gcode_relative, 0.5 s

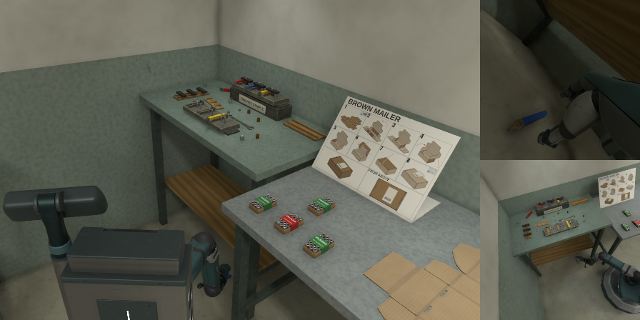R 660 -208 55, 46 -21 -86, 83 -26 50, 54, tips 16 1 125, 15 97 126, 6 43 74. Base. Camera -716 -226 1536, 87 -2 -50, 1 -100 4

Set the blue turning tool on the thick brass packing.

G91 G1 X0.9 Y0.0 Z-0.1 A-0.6 B1.5 C0.6 S48.9
M100 (thumb) 0.1 13.3 0.7
M100 (index) 0.9 -12.2 1.9
